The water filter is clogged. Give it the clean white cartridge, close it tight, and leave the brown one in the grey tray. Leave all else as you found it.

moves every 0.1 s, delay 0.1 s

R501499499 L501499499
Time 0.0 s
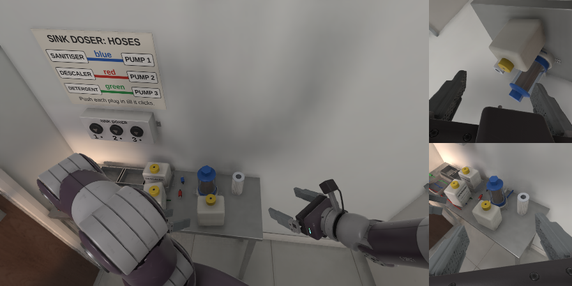C545 R548634326452557567580497560094e565540256 L470680338571555545430543557094e436580307

B501503504
B504509514
B507518528
B511527542
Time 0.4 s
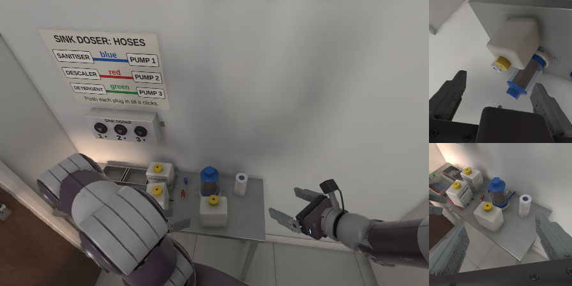C544 R548634327452556567580497560094e563540257 L470679339571555545430543557094e435580308

R496501504 B513534553
B515540561
B517544567
B517547572
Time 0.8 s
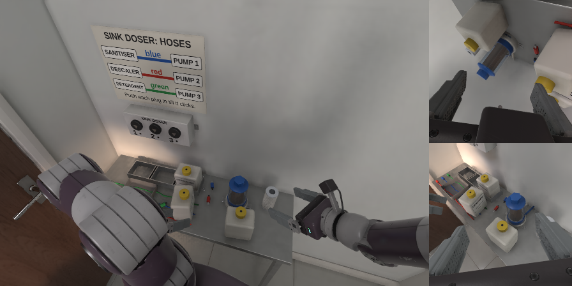C545 R548634326452557567580497560094e565540256 L470680338571555545430543557094e436580306

B516547572
B516545569
B516541564
B514536556
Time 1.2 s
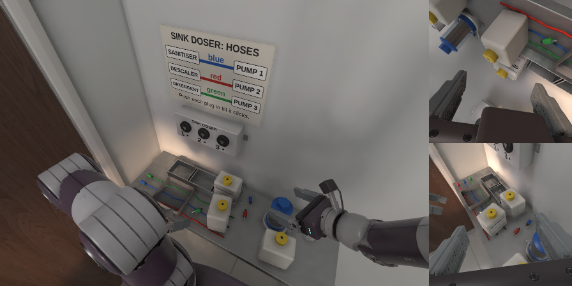C545 R549634326452557567580497560094e566540255 L471680338571555545430544557094e437580306

B511530546
B508521533
B505512519
hold
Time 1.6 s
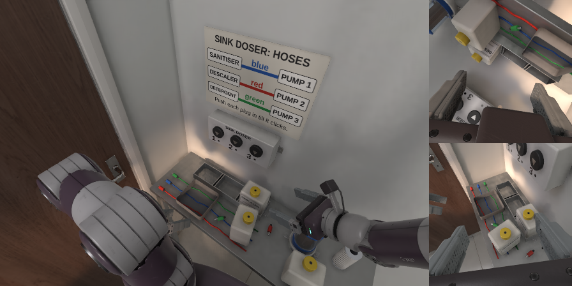C545 R549634326452557567580497560094e566540255 L471680337571555545430544557094e438580305

hold
L501499499
hold
hold
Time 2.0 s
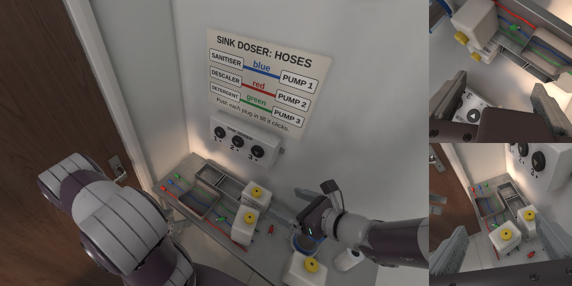C544 R548634327452557567580497560094e564540256 L470680339571555545430543557094e436580307

hold
hold
hold
R506504499498496499500
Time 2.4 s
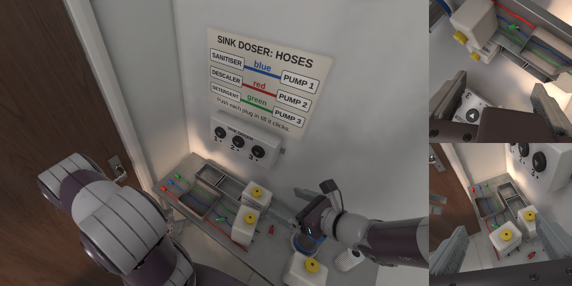C545 R548634326452557567580497560094e565540256 L470680338571555545430544557094e436580307

R511510501496491498500
R515516502494488496500
R519519502492487495496
R521520502491486494500
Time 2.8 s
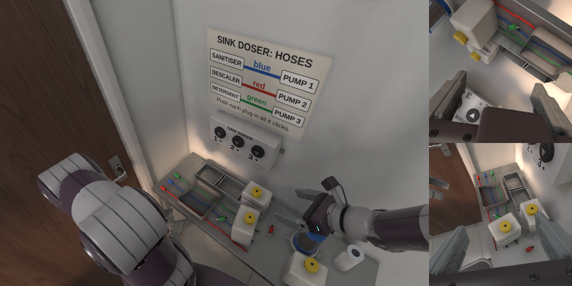C545 R554640327445565553569499573090e571544264 L470680338571555545430544557094e436580306

R521520501491486492500
R522520501491487490500
R522520501492487489497
R522520502493488489500
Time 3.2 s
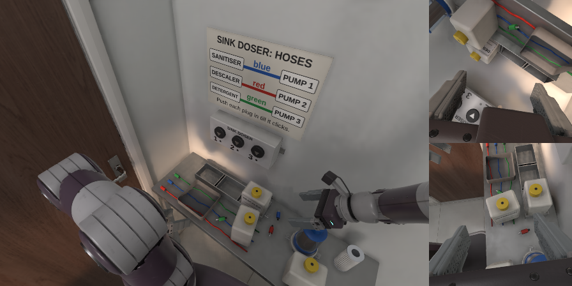C545 R564649328445578531552502586087e577549273 L470680338571555545430544557094e436580306

R522519502493489488500
R522519502493489487500
R523519502494490486497
R523519503495490485500
